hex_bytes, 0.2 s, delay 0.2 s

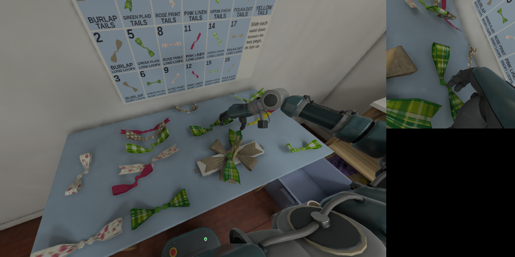R 185 467 429, 4 99 15, -93 -2 37, 78, tips 15 0 124, 24 93 126, 6 93 126, -10 41 64, -22 39 58. Base. Head -17 49. Camera 1409, 0 75 66, 100 0 0

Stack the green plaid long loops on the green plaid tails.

7428F88338B67EBB102F28008008008008008008008008008007F3804800800800800800800800800
